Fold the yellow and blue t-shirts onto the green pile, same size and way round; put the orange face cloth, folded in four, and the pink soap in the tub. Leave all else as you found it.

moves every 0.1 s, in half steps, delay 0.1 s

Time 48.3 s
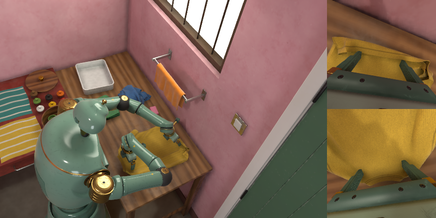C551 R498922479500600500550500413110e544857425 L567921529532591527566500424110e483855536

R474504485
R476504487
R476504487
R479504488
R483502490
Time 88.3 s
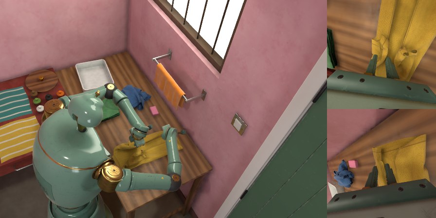C551 R556905523506585552545545423022e558855423 L506902505489597520547523415025e461837546

R489478487482476484500 L500476540491512491500
R487482491482474484500 L501482544493514491500
R485486494482474484500 L501486548493514491500e460504541
R485486494484474484500 L501486548493514491500
R485486492484474486500 L501486548493514491500
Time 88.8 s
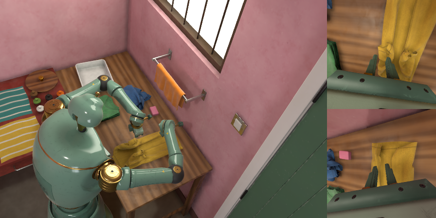C551 R553900520509591540567524430022e558847428 L506896516500599513538512408025e451837557

R485484492484476486500 L501486546493514489500
R485486494484476484500 L501486546493512489500
R485486496484474484500 L501488548493512491500
R482486498487472487500 L503490548495514491500
R480488502491472491500 L503492548497516488500
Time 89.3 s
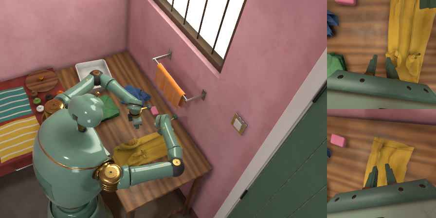C551 R549897519514595529584504446022e557839433 L507893529511599506527502404025e439837565

R479488506497470494500 L506494550498518486500
R475490511500468498500 L508496551500520486500
R475490513502466500500 L510498551502520486500
R473490513504466500500 L510498549502520486500
R473488513504466500500 L510498549500520486500
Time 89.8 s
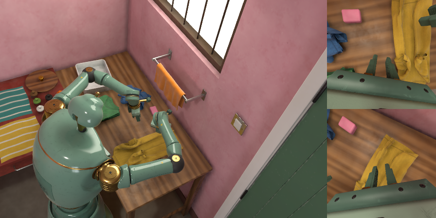C551 R543894522509595531596500472022e557838434 L509892543524597502510500401025e429839570

R473490513502468500500 L508498549500520486500
R479492510502474500500 L507498542501516488500
R485494508502482500500 L505498528501512492500
R492496503502490500500 L504498514
hold
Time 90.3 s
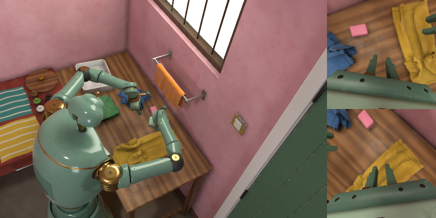C551 R538892524502594535600500495022e556837436 L510892553533594499495500400025e423841572

L498500500
hold
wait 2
B500500496
B500500482
B500500464
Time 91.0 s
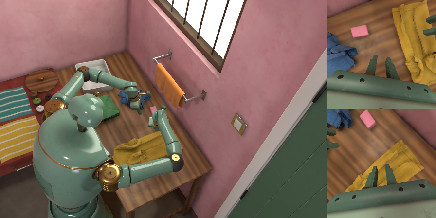C551 R539892523502594535600500495022e556838433 L511892553534594499495500400025e426841572

R500498498500500500500 B500500449
R500498498 B500500443
B500500446
B500500457
B500500474
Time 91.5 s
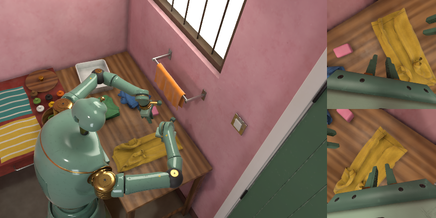C551 R553892501508594534597500477022e554837409 L531892535533594493477500403025e450841569

hold
hold
hold
hold
hold
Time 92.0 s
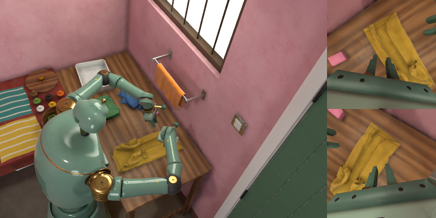C551 R555892497509594534597500474022e553837406 L534892532533594492474501403025e453841569

hold
R506506503502500500522 L509506505500502498520
R517514506 L521514510
R529524511504498500500 L534526514498504496500
R538530514504498498500 L542532519497506494500
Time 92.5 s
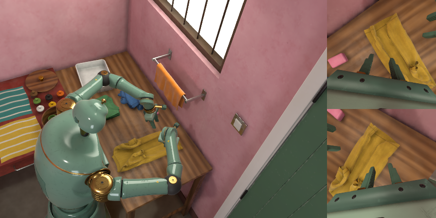C551 R557894498509593535597500474044e553840407 L537894533533594491473501404045e454843568

R540534516506498497500 L547534521497508494500
R540534516 L547534523497508494500
R540536514506500499500 L547536521497508492500
R538538516506498497500 L545538521499506492500
R536540516 L542542519499504494500
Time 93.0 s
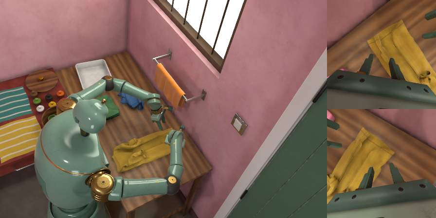C551 R568904502509592539597501476044e552847410 L549904539537592486466499406045e460850563

R536544514502498500500 L542544517500504496500
R536546514502496500500 L540544516500504498500
R534544514 L538544516500504498500
R525536511504498498500 L532536513
R517524510 L523526509
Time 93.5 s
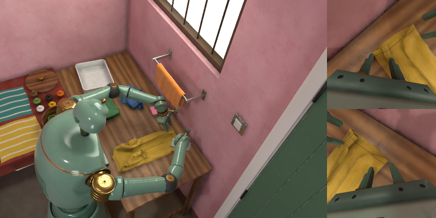C551 R577916506508591540598500479044e549854417 L560916544538591484463499407045e468856555

R508512503 L511512505
R502502502500500500500
L500500500
hold
hold
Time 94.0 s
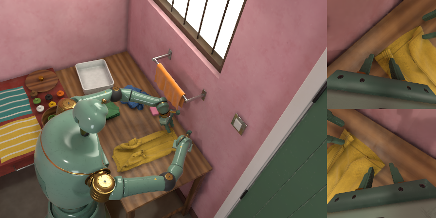C551 R579918507509591541598500479044e549855418 L562919545539591484463500407045e470857553

hold
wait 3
R500502500 L500500500
R500504502 L502504502
R500506502 L504506502
R500506502 L504506502
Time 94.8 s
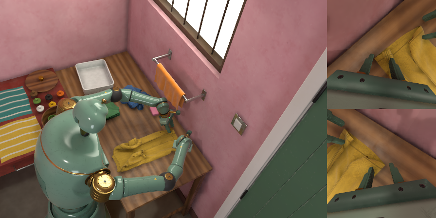C551 R579919508509591541598500479044e548856419 L562919546539591484463500407045e470857552

R498506502 L502504502
R498506504
L500502500
R500504502
R500504502 L502502500
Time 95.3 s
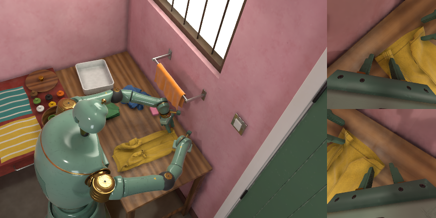C551 R579921508509591541598500479044e548856420 L563920546539591484463500407045e471858551

L502504500
hold
hold
R500504500
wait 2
R500504502500500500460 L500504500500500498460
R496504502500500500460 L498502496500500498460
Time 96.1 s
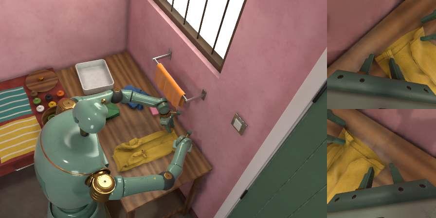C551 R579921508508591542598500479038e548857420 L563920546539591484463499407044e471858551

R492504501500500498477 L497502492502500500490
R490504501 L497504490502500500495
R486506502 L494504487
R486506504 L495504491
R488504501 L495504491
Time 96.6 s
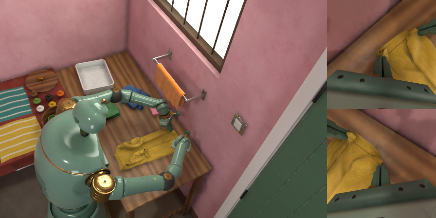C551 R577921509509590542598500479002e548857420 L562920543540590484463500407002e470858552

R490506501 L497504492
L497504494
hold
R496506500
hold
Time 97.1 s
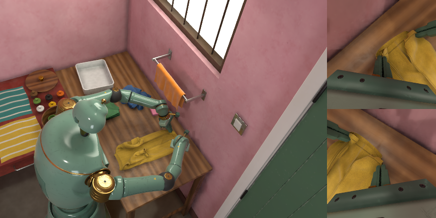C551 R576921509509590542598500479002e548857419 L562920542540590484463500407002e469858553

L500506498
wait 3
R491496495498500502500 L489496495500500502500
R483484490498502504500 L479484492498500504500
R476466485499502506500 L466470488497498506500
R470454479497502508500 L458458485495498507500
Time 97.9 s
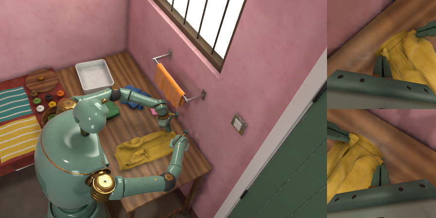C551 R573918508507591541598502478002e549855417 L558917541538591483464498407002e467856556

R465450478497502508500 L456454481495498507500
R465452476497502508500 L456452483495498507500
R465450476499500508500 L456454481495500507500
R461450476499498508500 L456452481494502505500
R461452476499498506500 L456452481494502505500
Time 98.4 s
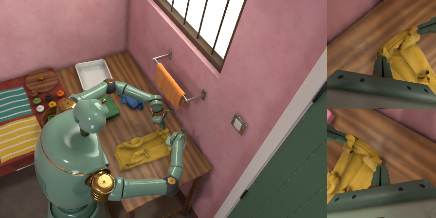C551 R564905502502592540597508477002e552847409 L547905536534592480465492407002e459850564

R461454474499498506500 L458452483494502505500
R459454474501498508500 L458454481494502505500
R457454475501498508500 L455454479494502505500
R455456475499498506500 L453458477494504505500
R453460473497496506500 L451460477495504507500
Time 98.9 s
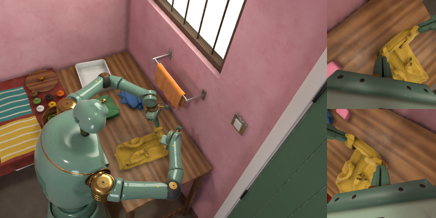C551 R553893495496592540597513479002e553842401 L536893530530592475463487408002e452845569

R453464473495496509500 L449462477497504508500
R451466471495496509500 L449464475497504508500
R449468472495496509500 L449468474495504509500
R449470472495496509500 L447472474495502509500
R448482470 L445482474497504508500
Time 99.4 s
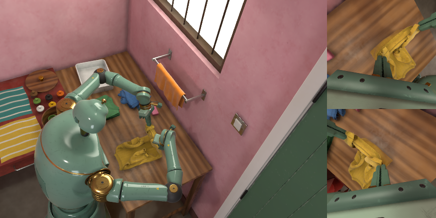C551 R540884488488593536596519481002e554837396 L522884524524593471462481410002e446840572

R446492470497498506500 L445492472497504506500
R446504470497496508500 L445504472495504507500
R447512472495496509500 L445512472495502509500
R445518472495496507500 L445518472497504508500
R444522470497496506500 L445522472497504506500
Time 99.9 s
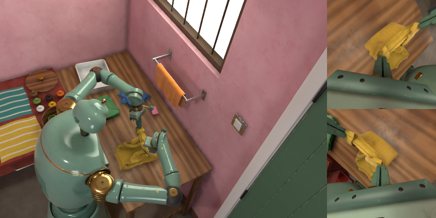C551 R526886480482593532596524483002e554839393 L508886516517593467460476411002e440842575

R446526470497498506500 L447526472497504506500
R449530472497498506500 L449530474497502506500
R451534473497498506500 L451534473497502506500
R453536475499498506500 L453536475496502504500
R455538475498498504500 L453536475498502504500
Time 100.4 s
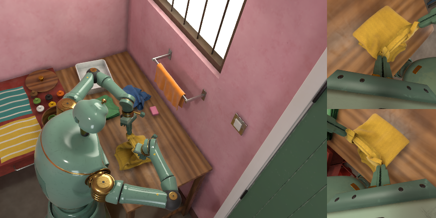C551 R513894473477593530595529485002e553845390 L495894509512593464460472413002e435847576

R455538475496498504500 L453538477498502504500
R455538477 L455540477498502504500
R455540477498498502500 L455542479
R457542477500498502500 L457540479498502502500
R459542476500498502500 L457540479
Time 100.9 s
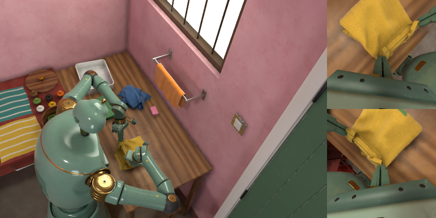C551 R501905467474592528594531485002e552852389 L483905503508593463459469414002e430853576

R466534482 L466534482498500502500
R476524487498500502500 L476524487
R487512493e500502500 L487512493
hold
hold
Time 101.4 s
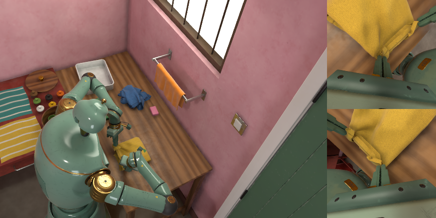C551 R496911464473592527594532485002e551856390 L478911500508592463460469414002e428856576

hold
R500500498
hold
R496504498 L496504498
R492514497 L491514495
R489516495 L489516495
hold
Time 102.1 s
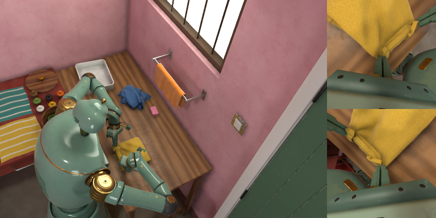C551 R495913464473592527594532485002e551857390 L477913500507592463460468414002e427858575

hold
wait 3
R500500500 L502500500
hold
R500500498
R500500498
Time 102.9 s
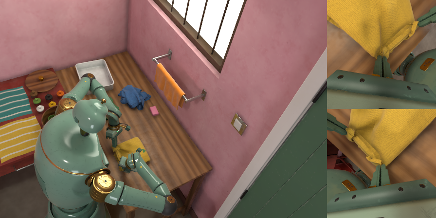C551 R494913463473592527594532485002e551857390 L477914500507592463460469414002e428858575

hold
R500500500500500500531 L498500500500500500531
hold
hold
hold
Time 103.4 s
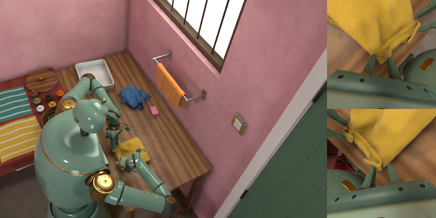C551 R495914463473592527594532485033e551857389 L477914500507592463460469414033e427858575

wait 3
R498496496 L496498498
R495494494 L494494499
R495488492 L492488501
R499480490 L492480505500502498500
R507470491504494496500 L497470510502506496500
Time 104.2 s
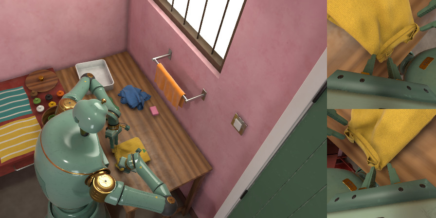C551 R494912462473592527594532486033e551856388 L476912500508592463459469414033e426856576

R515462494507488493500 L504460516503512492500
R524458499507484491500 L514456521503516490500
R533458506507482489500 L525458523503518488500
R540464516507478489500 L535466522503522488500
R543474521507476491500 L543474521503528490500
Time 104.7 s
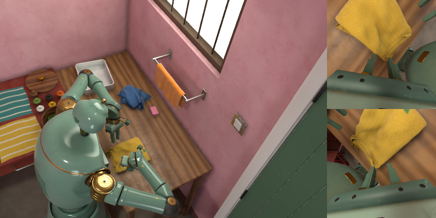C551 R500902462476592530597525499033e552847385 L479902505511592463446475420033e425850577

R547484529507474491500 L551484523503532490500
R550490535507472491500 L557490522503532490500
R550492537507472491500 L557492522503530488500
R548492537507472491500 L557492522503530488500
R548492537509472491500 L557494520503532490500
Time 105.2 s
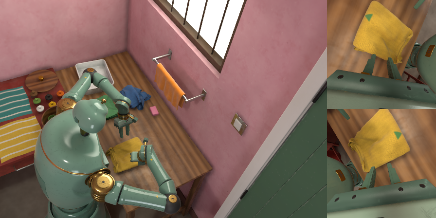C551 R513898471476592530595517525033e553843388 L493898511510592462424483438033e433847576

R548494537509474491500 L557494520503532490500
R540496530507480491500 L546494517503526490500
R528496521503486494500 L534494512503518492500
R513496511502492496500 L517498506
hold
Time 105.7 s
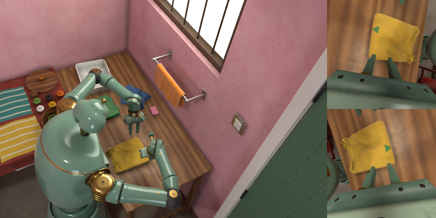C551 R523897478476592530590509543033e553841392 L505897515509592462410491457033e440845574

hold
R500498498
hold
hold
R506522503500498502521 L504520500500498500521
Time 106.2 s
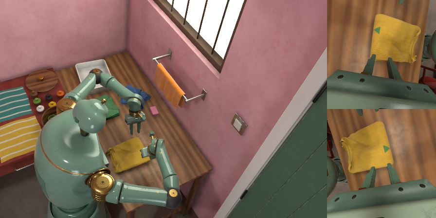C551 R524897478476592530590509544033e553841392 L505897515509592463410491457033e440845574

R513544509500496502500 L510542501500496500500e509516495
R515556512500494502500 L516554500498496502500e511522495
R515554512500494500500 L514554500498496502500e511524493
R515552510500496500500 L512552501500494500500
R515548510500496500500 L512548501500494500500
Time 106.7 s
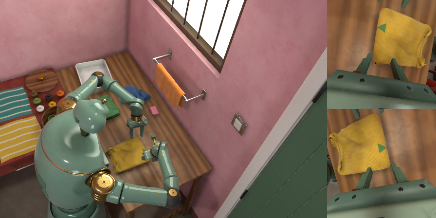C551 R528910481474592529587510548054e553848395 L509910516509592462412490453054e443851573

R511532505 L508530499
L504510500
R498500500500500500500
R498498500
hold
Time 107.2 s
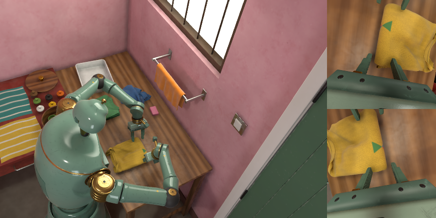C551 R529914482473592528587511549054e553851396 L510914516510592462413489452054e444853572

hold
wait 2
R498498498 L498498498
hold
hold
R500498500
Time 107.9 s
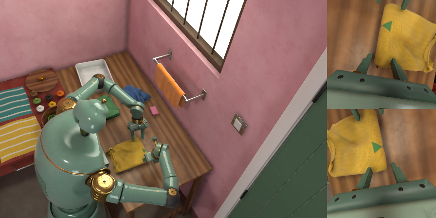C551 R529914482473592528587511549054e553850396 L510914516510592462413489452054e444853572

hold
R498504502 L500504498
R494514503 L500514496
R494520503 L499522494
R494520505 L500520496
R494516503 L498516496
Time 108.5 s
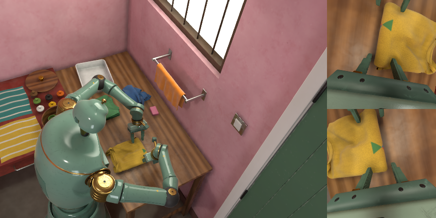C551 R528918483473592528587511549054e552852398 L510918515509592462413489452054e444855571

R496510502 L498510496
R498506502 L500506498
R498504502 L500504498
R496504500 L500502498
R496504500
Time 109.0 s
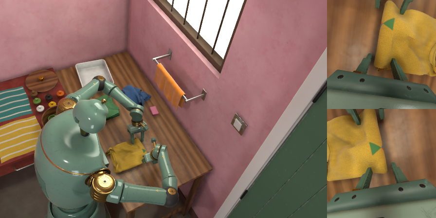C551 R527920484473592528587511549054e552854398 L510919514509592462413489452054e444856571

R498506500 L500502498
R498506502
R498504502 L500502498
R498504500 L500502498
R498506500 L500504498
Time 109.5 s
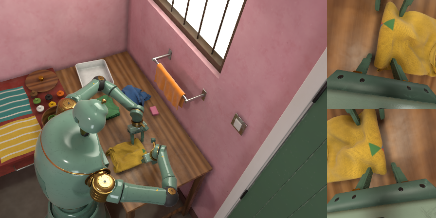C551 R527921484473592528587511549054e552854399 L510920514509592462413489452054e445856571

hold
hold
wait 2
R496504498500500500460 L498502498500500498460
R492504497500500500460 L493502495500500498460
R487502493500500502460 L489500493500500500460
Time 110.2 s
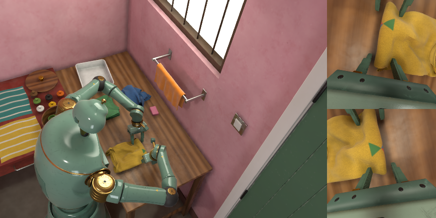C551 R526921484474592528587510549028e552855399 L510920514510592462413489452028e444856571

R487502491500500502493 L485502494500498500492
R485502492498500500495 L485504492500498500495
R485502492 L485502492500500500495
R485502494 L487504493500502500495
R489504495 L489504495500500502495
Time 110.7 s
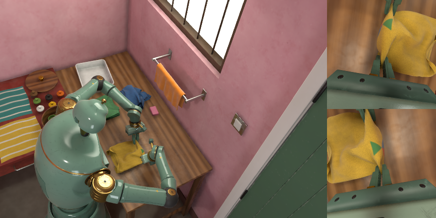C551 R523921482473592528587510549006e552855398 L507919512511592462413490452010e442856572

L494504497500500502495
hold
R496504498
hold
hold
R498506500 L498506498
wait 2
R494492497500500500500 L494492497
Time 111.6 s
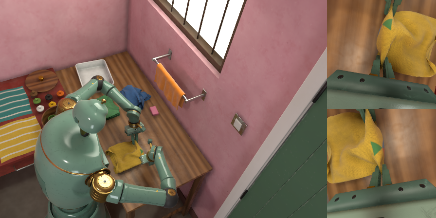C551 R523921482473592528587510549007e552855398 L506919512510592462413490452010e442856572

R491476495 L489478495502500500500
R487456493 L485462494
R485440492500500498500 L483448494
R485432492502500498500 L483440494500500500500
R485432492502500498500 L485438494502500498500
